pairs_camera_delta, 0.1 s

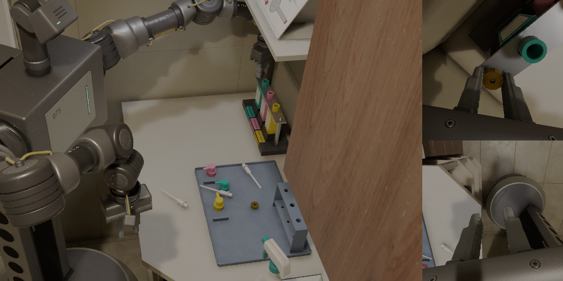R -202 216 1313, -6 74 67, -90 25 -36, 28. L 190 -254 2032, -6 74 67, -68 46 -57, 25. Base. Camera 1327, 6 -74 -67

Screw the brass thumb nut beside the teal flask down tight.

R: position x=+0 y=+0 z=+0 rotation rx=-0.1 ry=+0.0 rz=+0.0 | L: position x=+1 y=+1 z=+0 rotation rx=-0.5 ry=+4.7 rz=+4.4 grip=+15 | base forward=+0 left=+0 turn_left=+0.0
